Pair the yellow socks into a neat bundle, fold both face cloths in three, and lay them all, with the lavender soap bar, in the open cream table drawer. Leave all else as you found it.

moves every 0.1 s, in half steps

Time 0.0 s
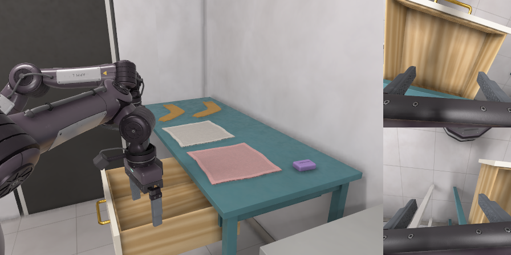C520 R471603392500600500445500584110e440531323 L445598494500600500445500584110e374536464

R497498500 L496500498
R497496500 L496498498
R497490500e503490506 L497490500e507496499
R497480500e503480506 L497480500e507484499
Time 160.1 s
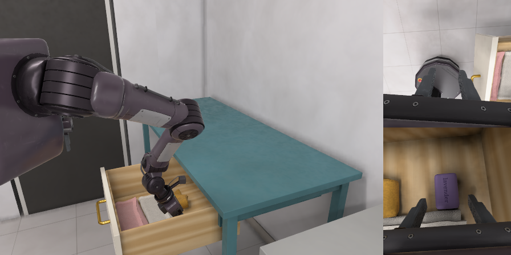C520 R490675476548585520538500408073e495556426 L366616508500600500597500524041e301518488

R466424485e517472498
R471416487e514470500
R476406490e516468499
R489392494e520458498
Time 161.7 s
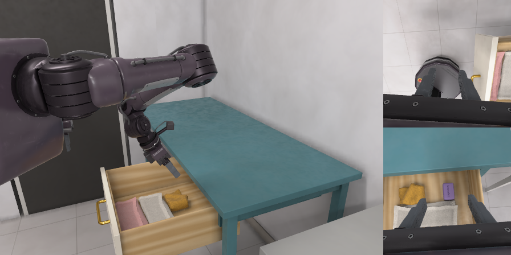C520 R482621473548585520538500408073e502522428 L366616508500600500597500524041e301518488

hold
hold
hold
hold
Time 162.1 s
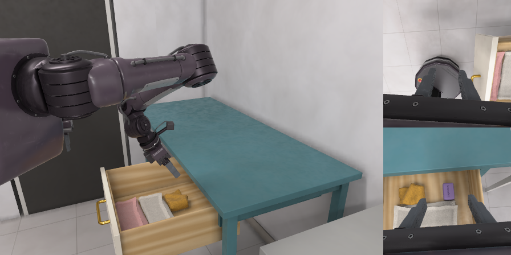C520 R482621473548585520538500408073e502522428 L366616508500600500597500524041e301518488

done
